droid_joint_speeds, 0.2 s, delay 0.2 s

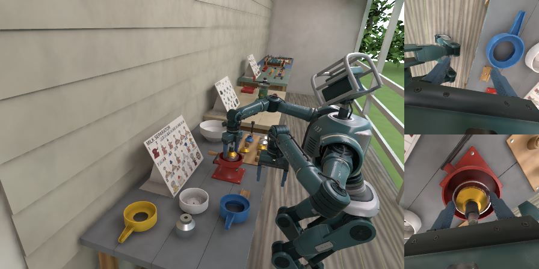R joints 99 7 -99 71 -79 87 92, 510 6 857, 0 -1 -100, -49 -87 1, 72. L joints 97 84 -74 139 108 -104 -31, 273 302 921, 1 -1 -100, 100 2 1, 85. Torso joints 261. Base. Camera 245 1236 1497, 30 -86 -40, -94 -35 4

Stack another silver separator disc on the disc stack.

[0.18, 0.03, 0.12, -0.03, 0.12, 0.18, -0.04, 0.34, 0.00, 0.00, 0.00, 0.00, 0.00, 0.00, 0.00, 0.23, 0.000, 0.000, 0.000, 0.00]
